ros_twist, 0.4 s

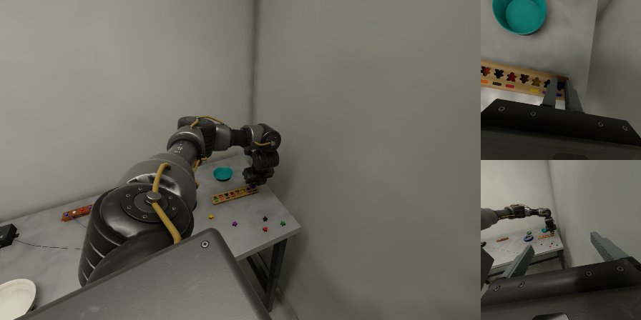R 421 -74 446, 28 94 -20, 96 -27 9, 110. L 492 639 34, 7 42 -91, 99 -17 0, 16. Camera 94 75 674, 41 69 -60, 86 -51 0

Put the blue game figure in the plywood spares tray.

right_twist: {linear: {x: 0.000, y: 0.000, z: 0.000}, angular: {x: 0.00, y: 0.00, z: 0.00}}
right_gripper: {position: 0.110}
left_twist: {linear: {x: 0.001, y: 0.001, z: -0.016}, angular: {x: 0.00, y: 0.00, z: 0.00}}
left_gripper: {position: 0.014}
